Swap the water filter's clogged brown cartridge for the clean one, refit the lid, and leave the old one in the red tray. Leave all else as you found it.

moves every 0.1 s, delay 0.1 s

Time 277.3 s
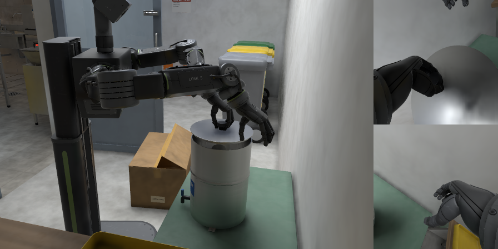C520 R547591463500600500595500470056t512505604i518573605m503573605r489574602l477575592e455547439 L529603516500600500406500534018t513476604i518445605m503447605r490452602l477450592e499548600

hold
hold
hold
hold
hold
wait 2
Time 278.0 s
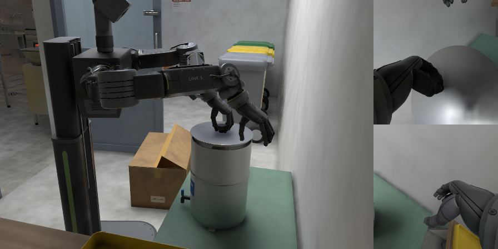C520 R547591464500600500595500470056t512505604i518573605m503573605r489574602l477575592e455547439 L529604516500600500406500534018t513476604i518445605m503447605r490452602l477450592e499551600

R499498502 L499498503
hold
L500498503
R499499502
hold
hold
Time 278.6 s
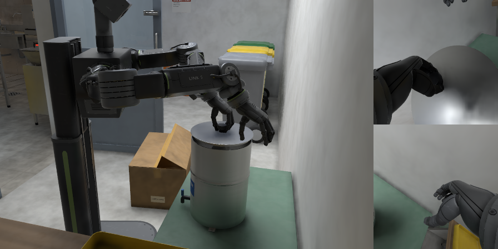C520 R547591464500600500595500470056t512505604i518573605m503573605r489574602l477575592e455547440 L529604517500600500406500534018t513476604i518445605m503447605r490452602l477450592e499551601

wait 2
L498498502
L498500502
L498501501
L499503501
L499503501
L499504501
